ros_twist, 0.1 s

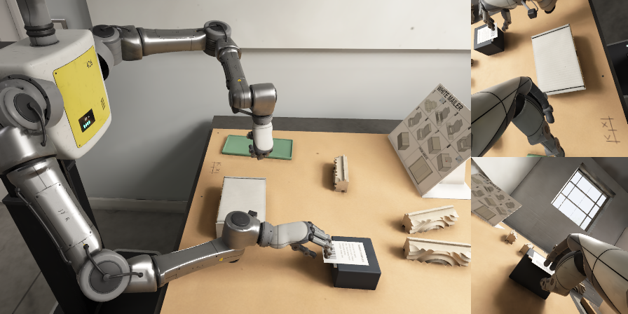R 773 -191 81, 67 -1 -75, 75 0 67, 24, tips 15 30 135, 25 71 136, 7 71 135, -11 71 131. L 575 175 150, -27 55 -79, -34 71 62, 30, tips 9 10 133, 20 -34 112, 5 -38 105, -10 -37 105. Base. Camera 617 -813 805, -8 82 -56, 100 9 -2

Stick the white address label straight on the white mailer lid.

right_twist: {linear: {x: 0.047, y: 0.000, z: 0.003}, angular: {x: 0.00, y: 0.00, z: 0.00}}
right_gripper: {position: 0.024}
right_thumb: {thumb_x: 0.000, thumb_y: 0.000, thumb_z: 0.000}
right_index: {index_x: 0.000, index_y: 0.000, index_z: 0.000}
right_middle: {middle_x: 0.000, middle_y: 0.000, middle_z: 0.000}
right_ring: {ring_x: 0.000, ring_y: 0.000, ring_z: 0.000}
left_twist: {linear: {x: 0.000, y: 0.000, z: 0.000}, angular: {x: 0.00, y: 0.00, z: 0.00}}
left_gripper: {position: 0.028}
left_thumb: {thumb_x: 0.000, thumb_y: 0.000, thumb_z: 0.000}
left_index: {index_x: 0.002, index_y: 0.003, index_z: -0.013}
left_middle: {middle_x: 0.000, middle_y: 0.017, middle_z: -0.036}
left_ring: {ring_x: 0.004, ring_y: 0.018, ring_z: -0.027}
cmd_vel: {linear: {x: 0.000, y: 0.000}, angular: {z: 0.00}}
